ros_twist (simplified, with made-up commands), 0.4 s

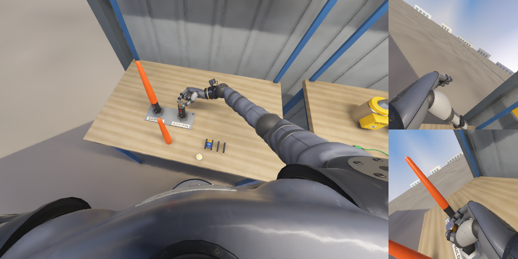R 571 -4 150, -45 81 -39, 87 49 0, 10, tips 16 29 124, 16 64 125, 7 45 63, -10 43 56, -22 42 51. L 423 456 610, 93 -15 -34, -17 -98 -3, 96, tips 15 12 123, 21 -106 124, 4 -106 125, -13 -107 122, -28 -104 102. Base. Head -8 64. Camera 112 -8 747, 44 -6 -90, -14 -99 0

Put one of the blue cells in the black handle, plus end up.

right_twist: {linear: {x: 0.000, y: 0.000, z: 0.000}, angular: {x: 0.00, y: 0.00, z: 0.00}}
right_gripper: {position: 0.015}
right_thumb: {thumb_x: -0.005, thumb_y: -0.043, thumb_z: 0.010}
right_index: {index_x: -0.001, index_y: 0.040, index_z: 0.010}
right_middle: {middle_x: 0.000, middle_y: 0.000, middle_z: 0.000}
right_ring: {ring_x: 0.000, ring_y: 0.000, ring_z: 0.000}
right_little: {little_x: 0.000, little_y: 0.000, little_z: 0.000}
left_twist: {linear: {x: 0.000, y: 0.000, z: 0.000}, angular: {x: 0.00, y: 0.00, z: 0.00}}
left_gripper: {position: 0.096}
left_thumb: {thumb_x: 0.000, thumb_y: 0.000, thumb_z: 0.000}
left_index: {index_x: 0.000, index_y: 0.000, index_z: 0.000}
left_middle: {middle_x: 0.000, middle_y: 0.000, middle_z: 0.000}
left_ring: {ring_x: 0.000, ring_y: 0.000, ring_z: 0.000}
left_little: {little_x: 0.000, little_y: 0.000, little_z: 0.000}
cmd_vel: {linear: {x: 0.000, y: 0.000}, angular: {z: 0.000}}
head: {pan: 0.00, tilt: 0.00}
